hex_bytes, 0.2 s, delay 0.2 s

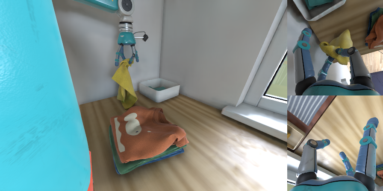R 380 142 -139, -1 100 0, -55 -1 83, 39, tips 0 -26 123, 90 0 114, 0 26 123, -96 0 108. L -76 64 533, 1 100 1, 83 0 -56, 4, tips 0 10 120, 75 0 122, 0 -7 119, -75 0 122. Base. Head 55 25. Camera 288, 0 42 91, 100 0 0

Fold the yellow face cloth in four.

800800800800800800B0580080080080080080080080080080080080081884A6AF7E9866926FFC800800800800800800800800800800800800800800800800800
